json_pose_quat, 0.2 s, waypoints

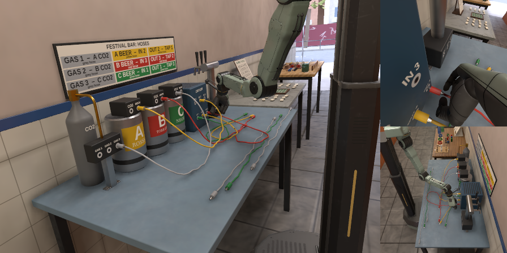R 515 -465 861, 44 22 -87, -22 -92 -34, 9, tips 21 36 128, 24 76 130, 8 53 83, -14 49 74. Base. Camera 130 1064 1309, 32 -90 -31, -95 -31 -9
{"arm": {"position": [0.515, -0.465, 0.861], "rotation": [0.146, -0.957, 0.144, -0.206], "gripper": 0.009, "thumb": [0.021, 0.036, 0.128], "index": [0.024, 0.076, 0.130], "middle": [0.008, 0.053, 0.083], "ring": [-0.014, 0.049, 0.074]}, "base": [0.000, 0.000, 0.000]}

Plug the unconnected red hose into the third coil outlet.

{"arm": {"position": [0.514, -0.465, 0.861], "gripper": 0.005, "thumb": [0.022, 0.040, 0.129], "index": [0.024, 0.072, 0.131], "middle": [0.007, 0.053, 0.090], "ring": [-0.014, 0.049, 0.079]}}
